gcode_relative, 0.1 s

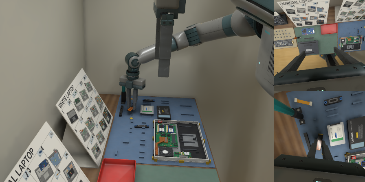R 564 -542 33, 0 0 -100, -92 40 0, 21. L 486 192 513, 0 0 -100, 0 -100 0, 128. Base. Camera 550 908 736, -1 -92 -39, -100 -1 3

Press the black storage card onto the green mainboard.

T1 G91 G1 X-13.1 Y19.3 Z6.8 A0.0 B-0.1 C1.4 S16.1
